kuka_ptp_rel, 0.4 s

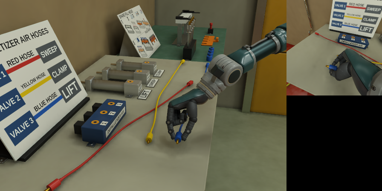R joints 7 96 -23 124 72 -27 63, 466 -263 895, 9 51 -85, 99 -17 0, 5, tips 15 32 124, 16 60 125, 6 45 63, -10 42 56, -22 42 50. Torso joints 622. Base. Camera 484 447 1332, 10 -91 -41, -99 -10 -1

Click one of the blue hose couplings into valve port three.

PTP_REL {A1 15.63, A2 -20.39, A3 3.14, A4 -4.68, A5 -10.04, A6 -34.01, A7 -14.02}
GRIP(0.0)
SET_thumb({thumb_x 2.0, thumb_y 5.9, thumb_z -2.2})
SET_index({index_x 1.1, index_y -4.7, index_z -2.9})
SET_ring({ring_x 0.5, ring_y 1.5, ring_z -0.7})
